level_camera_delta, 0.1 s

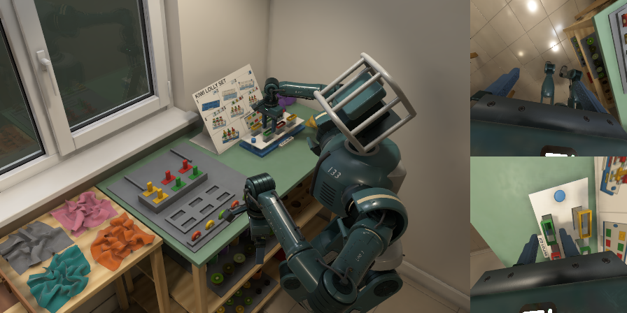R 159 1020 1579, 0 100 0, -72 0 69, 42. L 66 886 778, 0 100 0, -7 0 100, 110. Base. Camera 1136, 0 60 80, 100 0 0

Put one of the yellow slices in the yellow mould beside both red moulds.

R497488485500507500507 L500500500 B500500500
